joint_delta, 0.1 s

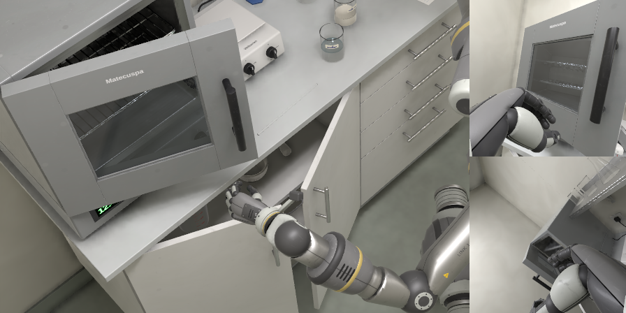R joints 73 82 20 121 -67 68 -67, 372 -265 1478, 27 96 3, 96 -27 -9, 81, tips 13 -10 103, 18 89 104, 3 90 105, -11 90 102, -24 88 86. L joints 64 38 -13 89 86 -58 23, 717 202 1159, 16 -86 -49, -94 3 -35, 11, tips 13 -28 104, 18 -51 105, 3 -51 105, -10 -52 102, -23 -53 92. Torso joints 212. Camera 486 1172 2532, 15 -60 -78, -99 -7 -13

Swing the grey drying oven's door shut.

R500499501500500501500500 L531438462414497507415500t500501500i500500501m500500500r500500500l500500500
